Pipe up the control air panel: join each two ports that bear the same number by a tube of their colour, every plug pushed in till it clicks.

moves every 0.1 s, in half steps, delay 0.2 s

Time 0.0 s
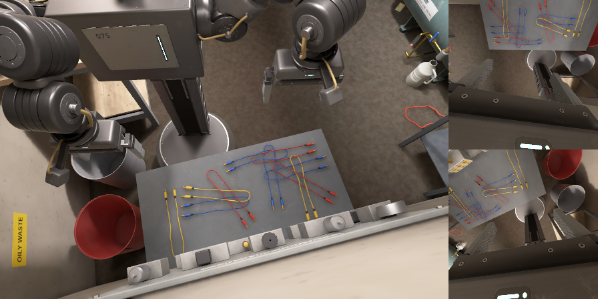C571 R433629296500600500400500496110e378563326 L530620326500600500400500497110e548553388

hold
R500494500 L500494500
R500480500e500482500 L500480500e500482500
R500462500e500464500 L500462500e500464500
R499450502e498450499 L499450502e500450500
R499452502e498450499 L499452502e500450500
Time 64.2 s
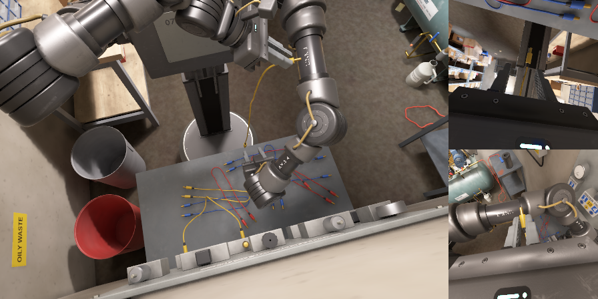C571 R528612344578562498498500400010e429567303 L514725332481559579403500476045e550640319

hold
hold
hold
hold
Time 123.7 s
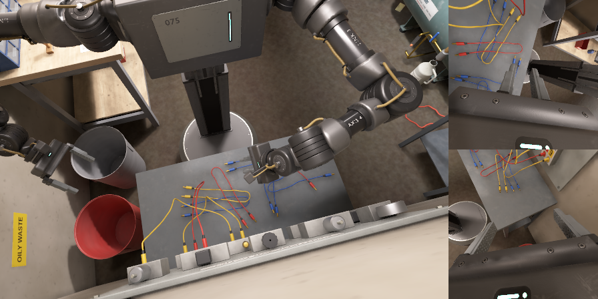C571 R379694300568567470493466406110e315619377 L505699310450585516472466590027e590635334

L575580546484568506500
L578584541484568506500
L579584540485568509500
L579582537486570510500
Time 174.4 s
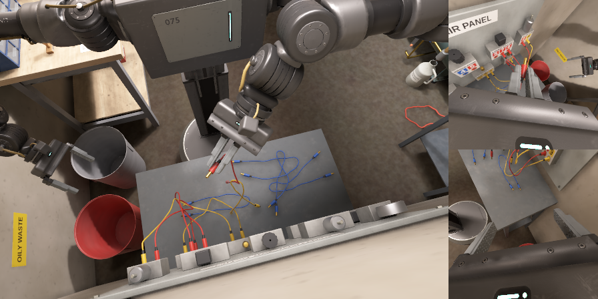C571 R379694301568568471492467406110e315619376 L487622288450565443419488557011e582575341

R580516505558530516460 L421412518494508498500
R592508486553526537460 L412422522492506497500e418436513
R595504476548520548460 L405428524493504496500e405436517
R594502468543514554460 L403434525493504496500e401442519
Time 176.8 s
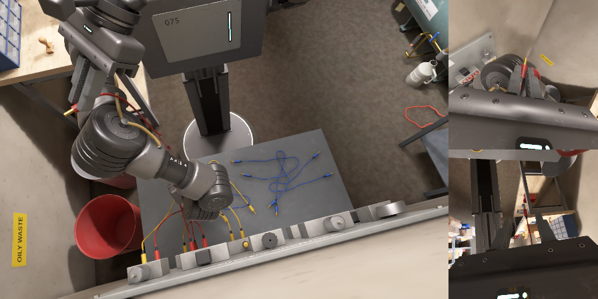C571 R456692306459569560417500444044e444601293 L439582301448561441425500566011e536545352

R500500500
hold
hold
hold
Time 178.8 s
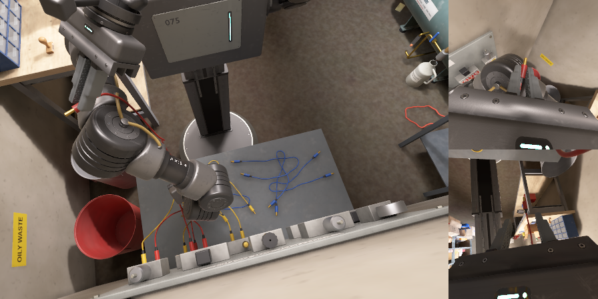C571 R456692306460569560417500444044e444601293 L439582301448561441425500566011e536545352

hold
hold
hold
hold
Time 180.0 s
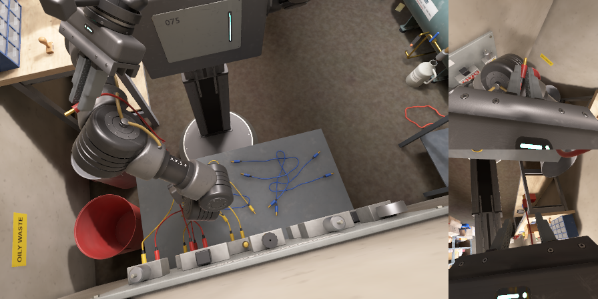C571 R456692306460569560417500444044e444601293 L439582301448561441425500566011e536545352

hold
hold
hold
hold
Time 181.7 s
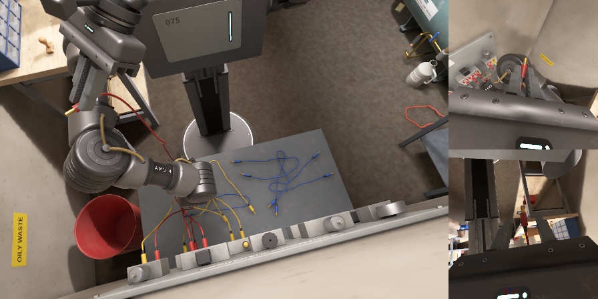C571 R448706316459569560417500444044e433613288 L439582301448561441425500566011e536545352

R500500500500500500462
hold
hold
R500500500501502498500 L503500502
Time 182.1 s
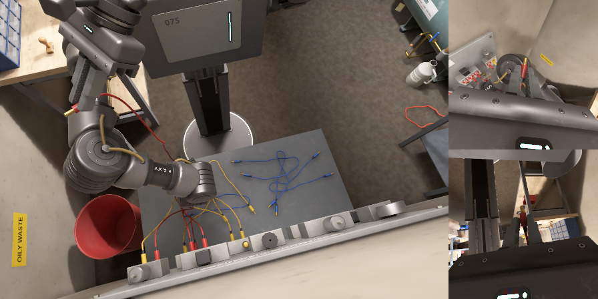C571 R448707316460569560417500444011e433613288 L439582301448561441425500566011e536545352

R494498494505504496500 L525504509
R489494488512508493500 L551510517
R485492483515510491500 L580516523
R486492481516512486500 L598520525501498498500
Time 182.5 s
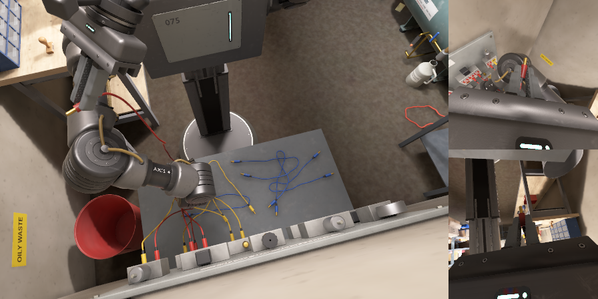C571 R447706315461569561416501445010e432613287 L441582301448561441425500566011e538545352

R485492479514512483500 L609524528e600510515
R485492479509514479500 L610528526504496498500e601512520
R485494479502514475500 L606532524e600518522
R490498479495516471500e401506495 L604536520507496497500
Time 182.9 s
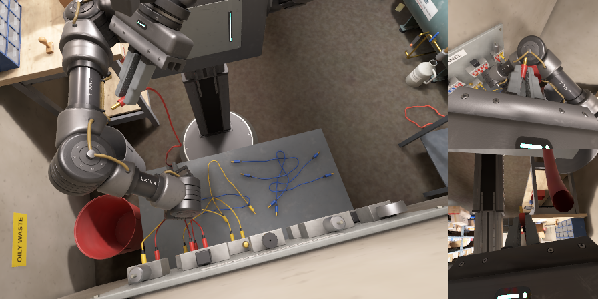C571 R445705312470565569414512451010e424613286 L455585305448561440424500565011e554546353

R495502482489516469500 L592536512508496495500
R500504486484516470500 L579536506508496495500
R502506489478514471500 L562534500508498495500
R505506492475516472500 L554534497509498497500
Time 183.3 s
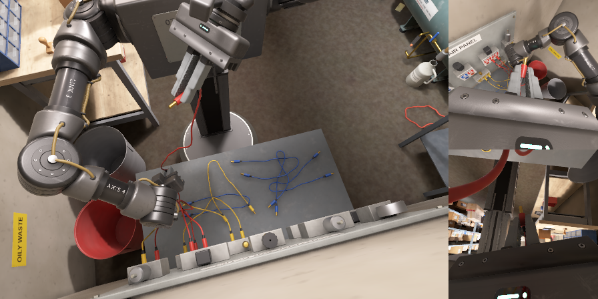C571 R443704308488569571413527459010e407613285 L476591309450563441423499564011e573551357

R511502490474516474500 L547534494508496498500
R515498488473518475500 L545538493508496498500
R518494483473520475500 L546546492508494498500
R522490481473522475500 L547554490508494498500
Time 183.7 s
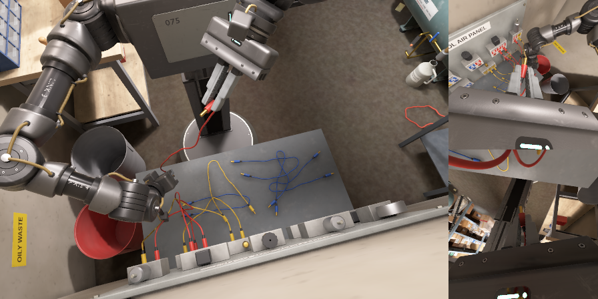C571 R444706306510580559415538464010e388614287 L489599309453568444422497562011e582556358

R528480475474522478500 L548564486508492498500
R536472471473524480500 L546574484507492500500e534542489
R544462462474526481500 L545586482507490500500e533548483
R550454456474528481500 L544598481508490503500e531558477
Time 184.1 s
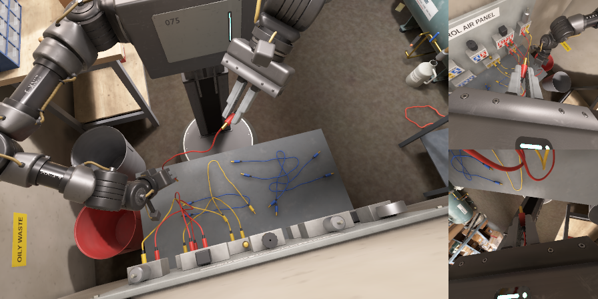C571 R448704302530586541417545468010e373615292 L497609307456571445419495559011e588562356

R556450451473530483500 L541604477508490503500e527564472
R559452450473530487500 L539604473506490502500
R559456450471528486500 L537598472504490501500
R555462452470526488500e516486494 L535590472502492501500
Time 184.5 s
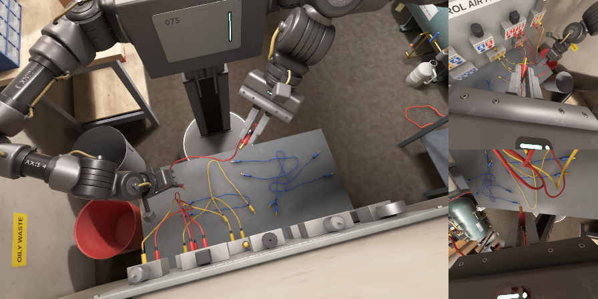C571 R457696294546587519417549474010e368613295 L506626303459574446416491553011e594573352

R550470456468524487500e522488493 L532580473502494501500
R551476459468522487500e526498489 L529572474503494499500
R547482461470522488500e530510486 L529566474
R546486463470520488500e529534485 L526562474501496498500
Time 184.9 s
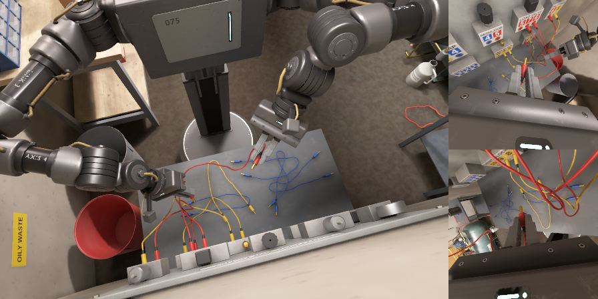C571 R467688285554584493417551479010e371610293 L512644297461575446413489548011e599586347

R544488462469520489500e529556485 L525560473
R542490461469520489500e530564486 L525556473499498497500
R543488459469520489500e538554486 L526554471499498497500
R543490456470520488500e538540486 L525554473499498497500
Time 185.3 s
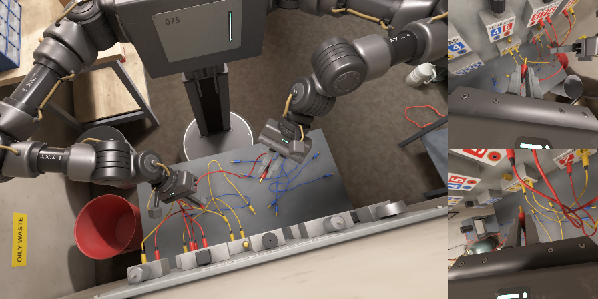C571 R476685277557576469418554480010e376616291 L517657292463576446412490546011e602596346

R540488452473518490500 L522546476501496498500
R532494454479514491500 L515538484501498498500
R520496470486508496500 L508520491
hold
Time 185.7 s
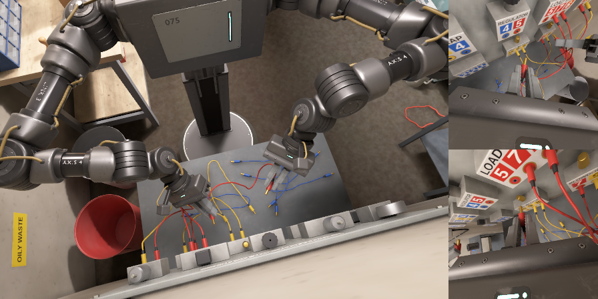C571 R484683269557564448419555480010e383624288 L522667287465576445411491545011e603605345

hold
hold
hold
hold
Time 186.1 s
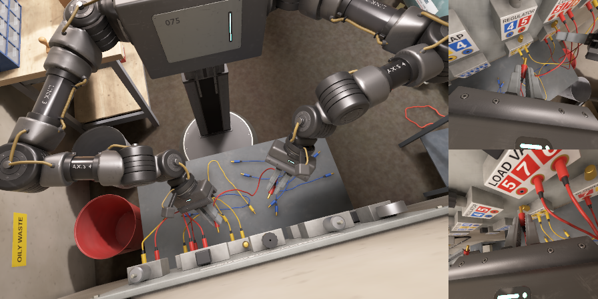C571 R487683265556560442419556479010e386626288 L523669285466576445411491544011e604607345

hold
L500500500
hold
hold
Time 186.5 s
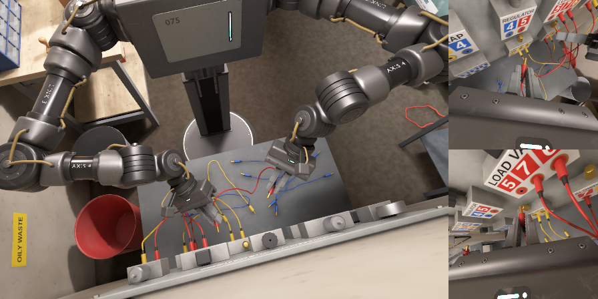C571 R487683265556560442419556479010e386626288 L523669285466576445411491544011e604607345

R496504483
R495506468502502501500
R497506460
R504500469
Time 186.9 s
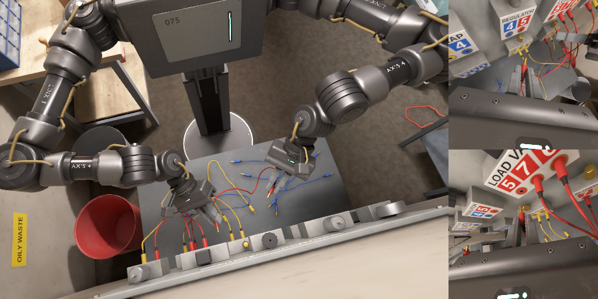C571 R486683264556560442420556479010e385626288 L523669285466576445411491544011e604607345

R506500480
R507498485
R504498486
R504498483
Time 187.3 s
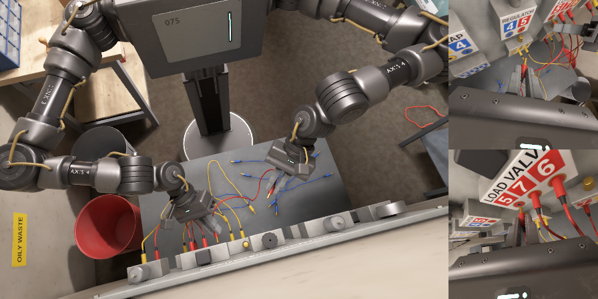C571 R486684258555560443419555481010e385627288 L523669285466576445411491544011e604607345

R504500476498500499500
R504502472497502498500e504500501
R507502464497504498500
R506502461
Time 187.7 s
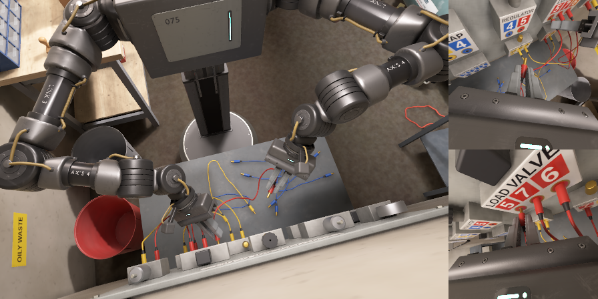C571 R487684256556560443419555480010e385628288 L523669286466576445411491544011e604607345

R507502457497506501500
R508502451496508499500
R508502448
R507502452
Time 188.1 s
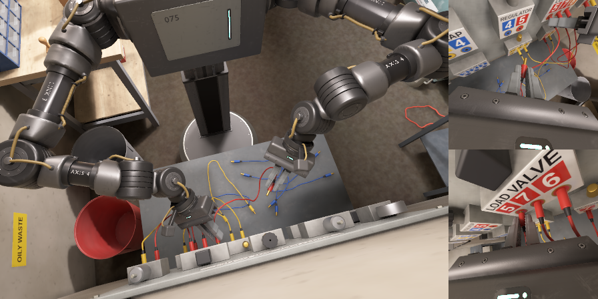C571 R487684254556560443419556480010e386627288 L522668287466576445411492544011e604607345

R506502454
hold
hold
R505502456
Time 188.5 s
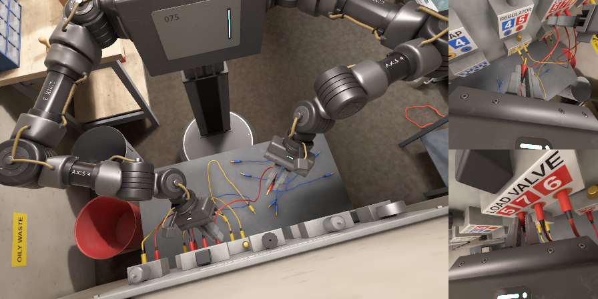C571 R488684253555560443419555480010e387628288 L522668287466576445411492544011e604607345

R504502469497506498500
R501502484498504499500
R501500496498502499500
R499500502500500500500
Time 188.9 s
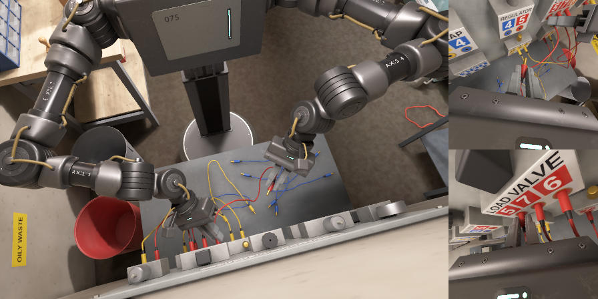C571 R488684253555560443419555480010e386628288 L523668287466576445411492544011e604607345

R498500503
R498500503
hold
hold
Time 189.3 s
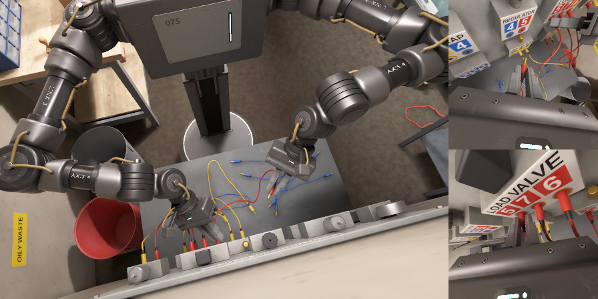C571 R488684253555560443419555480010e386627288 L523669285466576446411491544011e604607345

hold
R497500505500500500510
R499500504500500500508
hold
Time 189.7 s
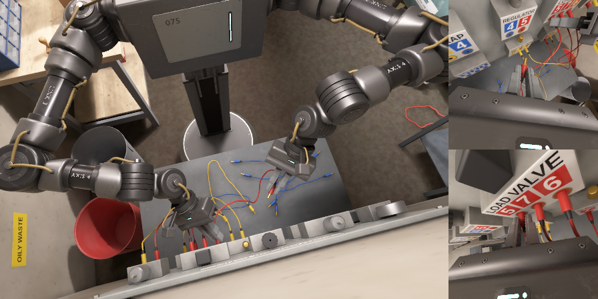C571 R488684253555560443419555480010e386628288 L523669285466576445411491544011e604607345

hold
R490490512 L507500500504496505500
R473476528501498498500e470476506 L518502498511492517500
R448470547502488497500 L525506497515486524500
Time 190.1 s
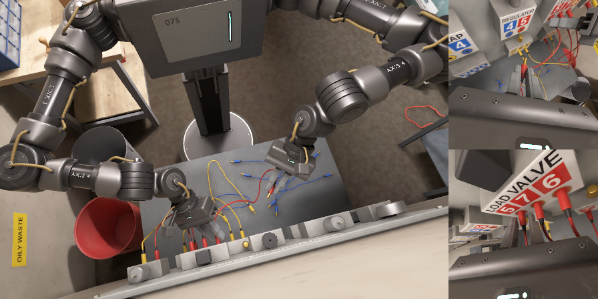C571 R487684254555560443419555480020e386628288 L523669285466576445411491544011e604607345

R428480567502472494500 L525510497515484529500
R411496578501458491506 L517514496512478529500
R399508578499452490500 L504518493509474527500
R392514571496452495500 L493524488505472525500
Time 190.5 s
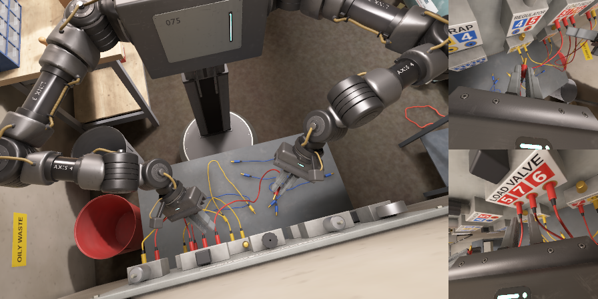C571 R481680260559560446421557477018e374625292 L526670285461576449410479537011e609611350

R390520562490458501500 L490528486500470522500
R389524554483466508500e392496597 L485532486497468522500e496538495
R388528544477474514500e407488595 L478530486497466519500e486538481
R382528538471478519500 L464528482498464518500e472530463
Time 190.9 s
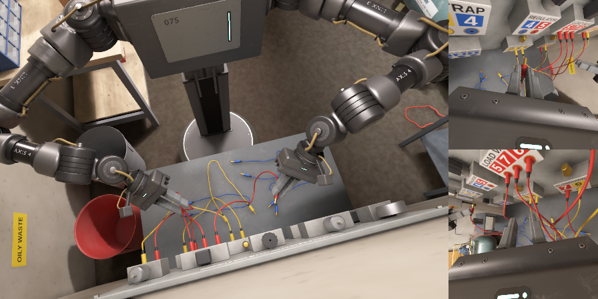C571 R462681274574557465433559455024e347630309 L527674283456572446410461521011e611619352

R378530530465480520500 L448522478497464515500e451528447
R380530527465480520500 L438518474500466512500
R391526525468480520500 L435514472499470509500
R401522524471478519500 L439512470501474506500e423558438
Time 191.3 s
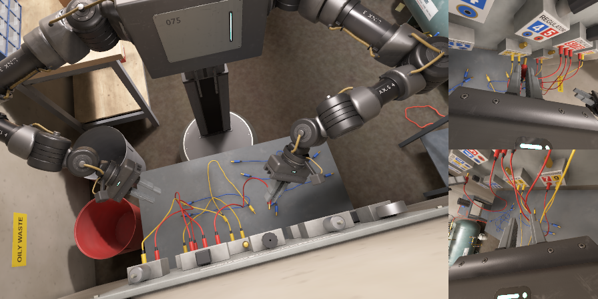C571 R438687283574559467438540433024e330628328 L521680279462565434414449499011e606625346

R399518527468472520500 L454508465499478504500e430590457
R388516530465466525540 L470506462501482503500e440588471
R380514534463460528540 L487504472499488502500e465548484
R378510538462456530540 Le483518494
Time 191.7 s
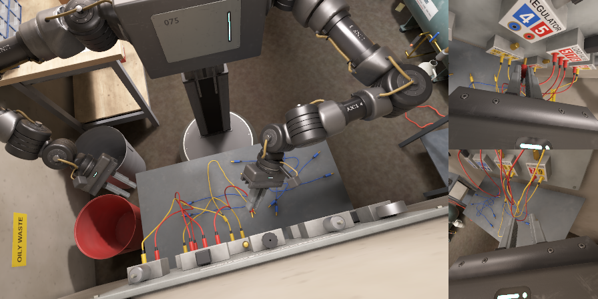C571 R418691288571561466446517418024e321624346 L509682274471564429418445483011e592634335

R381508537461454527540 L498500499
R386504536460454524540
R407504530465462520540
R425504523471470515529
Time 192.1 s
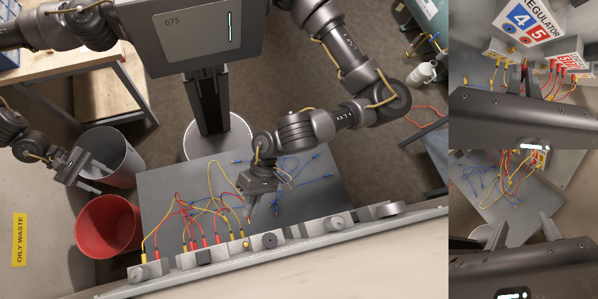C571 R395693295569566469470487406067e316619365 L507683270475563427420444479011e587640333

R455504514482482510500
hold
hold
hold
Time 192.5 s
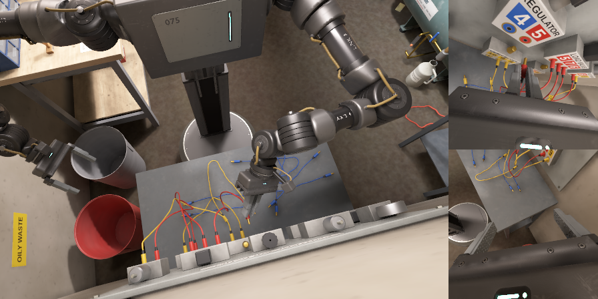C571 R379694300568567470492466406110e315616375 L507683270475563427420444479011e587640333

hold
hold
hold
L515494488502500501500
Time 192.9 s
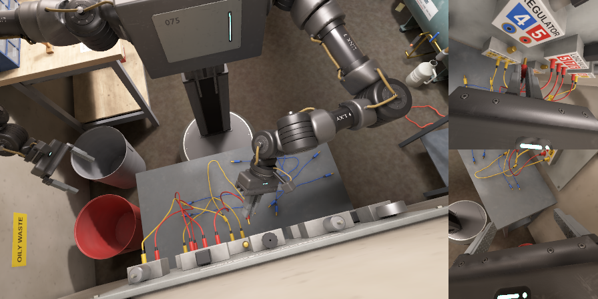C571 R379694300567568470493465406110e315616375 L507683270475563427420444479011e587640333

L530492476
L531492467
L519498471
L507500478
L503500485
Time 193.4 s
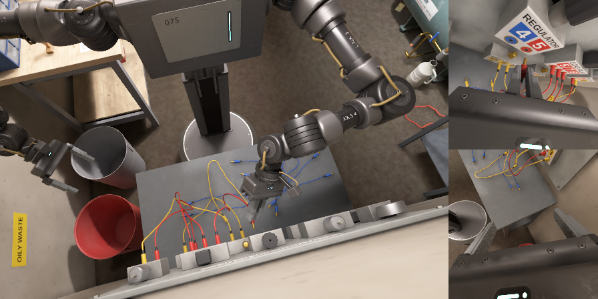C571 R379694300567568470493466406110e315616375 L511682266474564427420444479011e590640335

L503500485500498500500
L504500483
L507500478
L510500473498498499500
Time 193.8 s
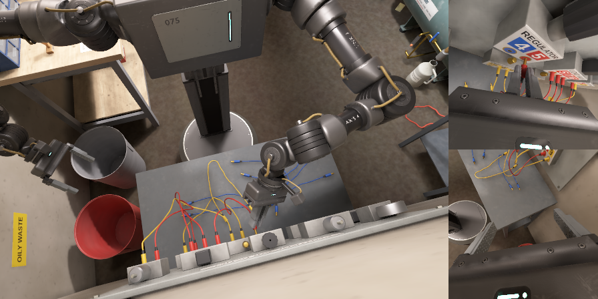C571 R379694300567568470493466406110e315616375 L512682263475564428420444479011e589640335

L512502467496496499500
L514502464496494499500
L517502459494492498500
L518502454
